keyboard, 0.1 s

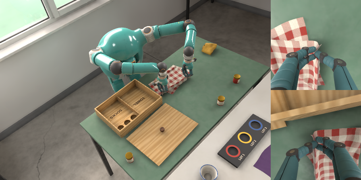R 32 1325 1224, -1 100 2, -56 -2 83, 0, tips 0 -4 142, 12 7 144, -12 6 144. L 230 1326 1361, -1 100 1, 56 2 -83, 0, tips 0 5 142, 12 -7 144, -12 -6 144. Base. Camera 1368, -10 72 68, 99 13 0

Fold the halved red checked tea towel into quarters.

R> a4 r9 w6 q1 index 0 -1 0 L> a5 r9 w8 q1
